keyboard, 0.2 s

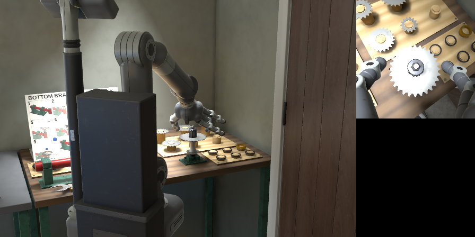R 58 541 1821, 14 77 63, 98 -2 -20, 106, tips 0 -68 177, 30 124 157, 0 61 178, -30 125 157. Base. Camera 683, 0 26 96, 100 1 0

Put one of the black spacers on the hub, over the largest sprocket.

> a1 r21 w13 k3 e3 j1 x16 thumb 0 4 0 middle 0 -7 0
